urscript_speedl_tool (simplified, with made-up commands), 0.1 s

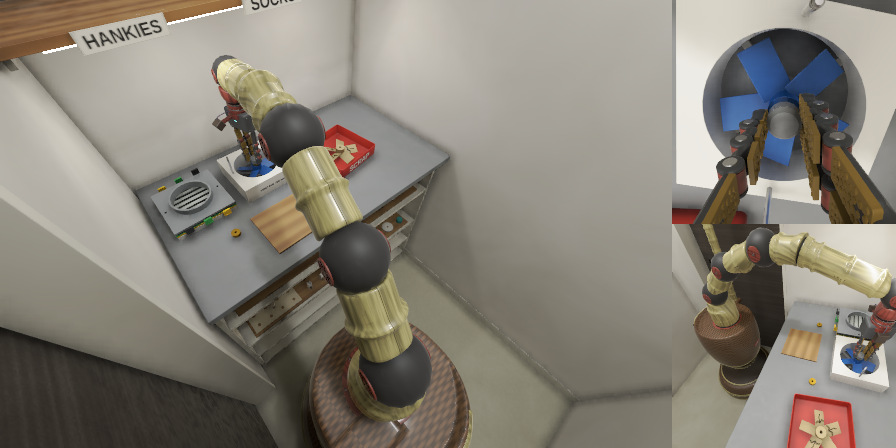R -280 626 755, 0 100 0, -81 0 59, 27. Base. Camera 1512, 0 80 60, 100 0 0

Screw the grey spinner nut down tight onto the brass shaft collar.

speedl(in_tool([0.000, 0.000, 0.000, -0.02, 0.00, 2.07]), a=5)
rq_move(217)
set_base([0.000, 0.000, 0.00])
